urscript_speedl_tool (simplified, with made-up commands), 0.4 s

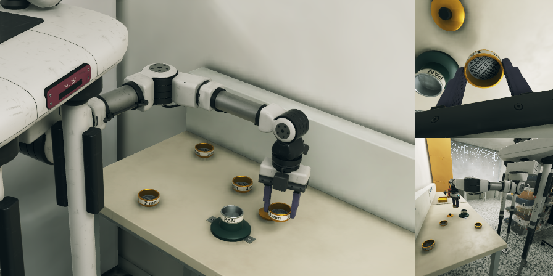R 223 897 1389, -1 100 0, 94 1 -35, 55. Base. Camera 978, 2 46 89, 100 -5 0

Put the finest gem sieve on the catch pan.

speedl(in_tool([-0.036, -0.203, -0.029, 0.00, 0.00, 0.00]), a=5)
rq_move(148)
set_base([0.000, 0.000, 0.000])
